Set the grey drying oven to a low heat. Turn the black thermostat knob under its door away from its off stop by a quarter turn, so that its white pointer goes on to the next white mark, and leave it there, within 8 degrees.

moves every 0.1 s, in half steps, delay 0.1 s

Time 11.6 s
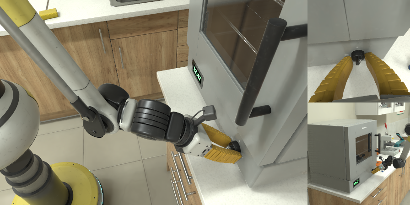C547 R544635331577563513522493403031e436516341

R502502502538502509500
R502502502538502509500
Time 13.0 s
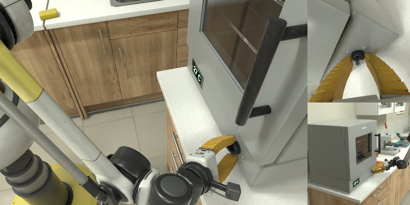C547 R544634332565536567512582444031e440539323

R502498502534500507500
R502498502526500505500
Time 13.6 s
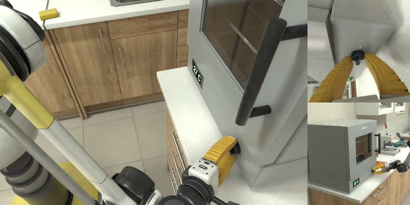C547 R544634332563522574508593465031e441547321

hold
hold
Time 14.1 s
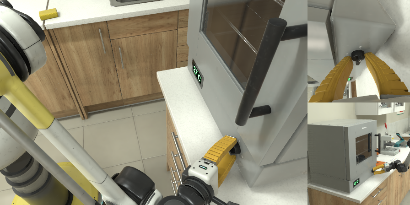C547 R544634332563522574508593465031e441547321

hold
hold
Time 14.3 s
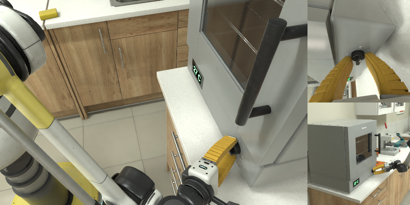C547 R544634332563522574508593465046e441547321

hold
hold
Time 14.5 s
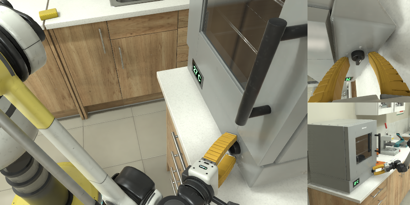C547 R544634332563522574508593465050e441547321

R500500500500500500509
R494496492
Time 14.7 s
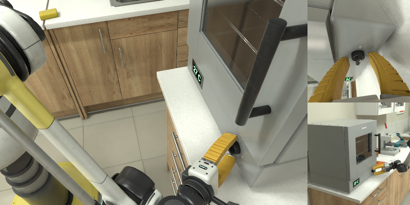C547 R544634332563522574508593465060e441547321

R484488482
R469472465
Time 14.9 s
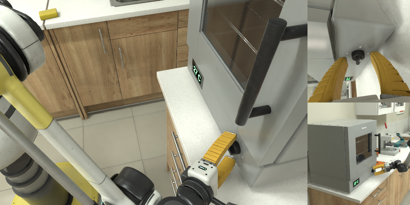C547 R542633330563522574508593465060e440546320

R459456451
R455450447502500500500
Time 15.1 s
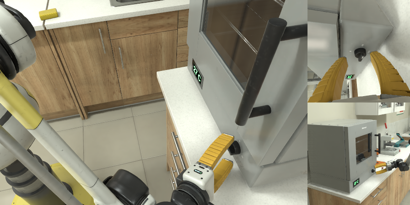C547 R538628325563522574508593465060e437541317

R461452453
R471462465
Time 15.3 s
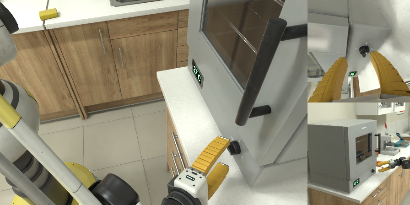C547 R534623319564522574508594466060e434537315

R480476478
R490488488
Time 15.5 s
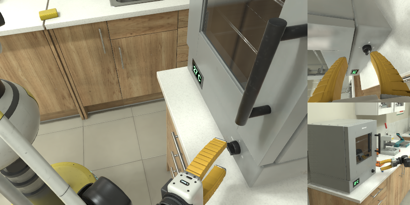C547 R531620317563522574508594466060e432535314

hold
R500500500
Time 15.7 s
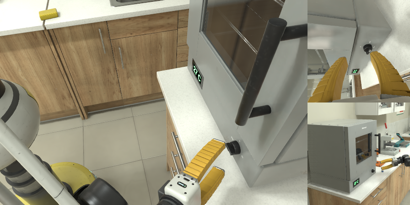C547 R531620316563522574508594466060e432534314

hold
hold
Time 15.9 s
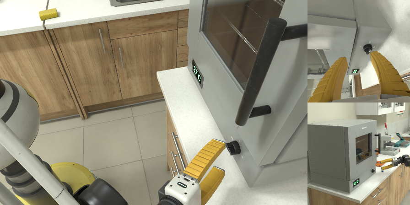C547 R531620316563522574508594466060e432534314

hold
hold
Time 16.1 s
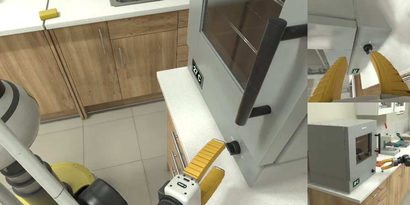C547 R531620316563522574508594466060e432534314

hold
hold
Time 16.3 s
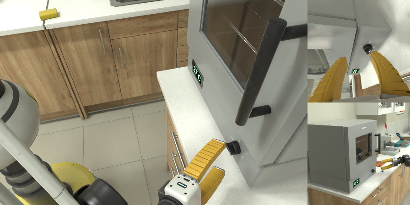C547 R531620316563522574508594466060e432534314

hold
hold
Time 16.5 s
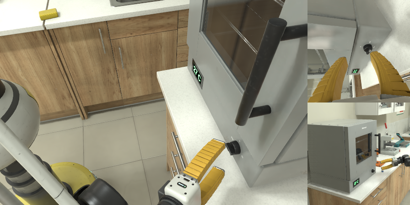C547 R531620316563522574508594466060e432534314

done
